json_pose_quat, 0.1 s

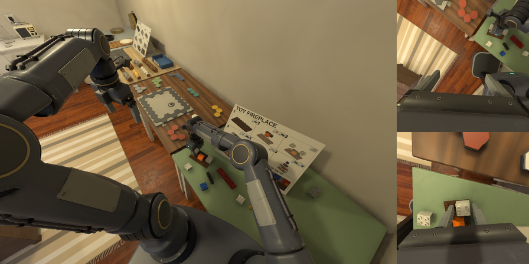R 473 253 26, 0 0 -100, 98 -20 0, 42. L 285 439 401, 0 0 -100, 0 -100 0, 110. Base. Camera 42 35 763, 59 27 -76, 42 -91 0
{"right": {"position": [0.473, 0.253, 0.026], "rotation": [0.001, -0.776, -0.631, 0.000], "gripper": 0.042}, "left": {"position": [0.285, 0.439, 0.401], "rotation": [0.001, 1.000, 0.000, -0.001], "gripper": 0.110}, "base": [0.000, 0.000, 0.000]}

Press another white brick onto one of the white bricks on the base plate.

{"right": {"position": [0.466, 0.253, 0.049], "rotation": [0.001, -0.780, -0.626, 0.000], "gripper": 0.054}, "left": {"rotation": [0.000, 1.000, 0.000, 0.000]}}
